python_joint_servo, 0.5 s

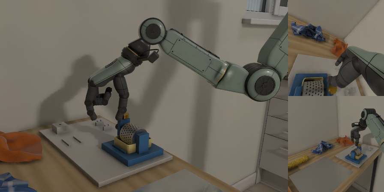R joints 25 23 96 4 -82 -5, 662 -239 117, 0 0 -100, 94 -33 0, 31, tips 26 21 149, 20 90 150, 8 52 89, -13 48 80. Torso joints 682. Camera 941 471 378, -47 -84 -26, -88 48 5
arm.servo_j([0.445, 0.395, 1.678, 0.069, -1.436, -0.095])
arm.gripper.move(0.031)
arm.move_thumb(0.026, 0.021, 0.149)
arm.move_index(0.020, 0.090, 0.150)
arm.move_middle(0.008, 0.052, 0.089)
arm.move_ring(-0.013, 0.048, 0.080)
torso.move(0.682)

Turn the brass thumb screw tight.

arm.servo_j([0.497, 0.336, 1.770, 0.099, -1.466, -0.141])
arm.gripper.move(0.029)
arm.move_thumb(0.016, 0.022, 0.148)
arm.move_ring(-0.013, 0.049, 0.079)
